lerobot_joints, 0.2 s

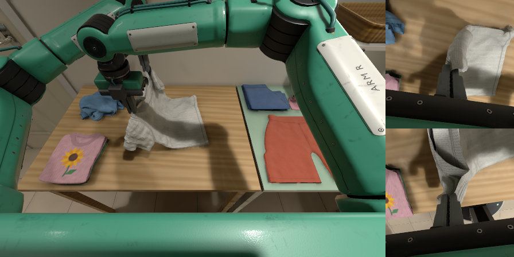R joints 107 -7 -96 84 107 -83 90, 475 190 235, -1 1 -100, 0 -100 -1, 2. L joints 88 29 -75 76 -96 104 46, 700 186 235, 0 1 -100, 0 -100 -1, 2. Torso joints 569. Base. Head 0 53. Camera 131 2 592, 60 0 -80, 0 -100 0
{"right_j1.pos": 106.6, "right_j2.pos": -7.1, "right_j3.pos": -96.1, "right_j4.pos": 84.2, "right_j5.pos": 107.4, "right_j6.pos": -83.4, "right_j7.pos": 89.6, "right_grip.pos": 2, "left_j1.pos": 88.1, "left_j2.pos": 28.9, "left_j3.pos": -74.7, "left_j4.pos": 75.5, "left_j5.pos": -95.9, "left_j6.pos": 103.8, "left_j7.pos": 45.9, "left_grip.pos": 2, "t1.pos": 569.2, "forward.pos": 0.0, "left.pos": 0.0, "turn_left.pos": 0.0, "pan.pos": -0.1, "tilt.pos": 52.8}

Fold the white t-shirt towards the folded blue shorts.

{"right_j1.pos": 109.9, "right_j2.pos": -4.3, "right_j3.pos": -94.3, "right_j4.pos": 86.3, "right_j5.pos": 110.5, "right_j6.pos": -85.3, "right_j7.pos": 89.1, "right_grip.pos": 0, "left_j1.pos": 93.6, "left_j2.pos": 27.0, "left_j3.pos": -78.2, "left_j4.pos": 73.3, "left_j5.pos": -91.5, "left_j6.pos": 104.1, "left_j7.pos": 46.6, "left_grip.pos": 0, "t1.pos": 568.3, "forward.pos": -0.2, "left.pos": 0.1, "turn_left.pos": 0.0, "pan.pos": -0.2, "tilt.pos": 52.8}
